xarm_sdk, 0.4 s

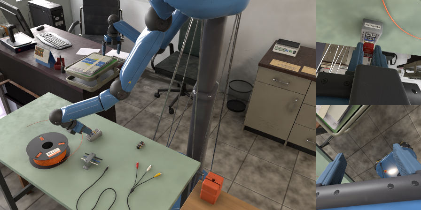R 587 -206 1050, 16 2 -99, -60 -79 -11, 94. L 412 363 874, -21 -60 -77, 95 -31 -2, 23. Base. Camera -339 1253 1852, 30 -76 -58, -92 -39 3
right.set_servo_cartesian([587.3, -205.5, 1050.2, -173.4, -6.7, -38.0])
right.set_gripper_position(850)
left.set_servo_cartesian([411.8, 362.8, 873.8, -178.8, 39.6, 73.0])
left.set_gripper_position(205)
base.move(0.0, 0.0, 0.0)

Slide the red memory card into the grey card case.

right.set_servo_cartesian([587.4, -205.4, 1050.2, -173.4, -6.7, -38.0])
left.set_servo_cartesian([413.3, 363.3, 863.8, -177.8, 39.8, 73.6])
left.set_gripper_position(0)
base.move(-0.1, -0.1, 0.0)
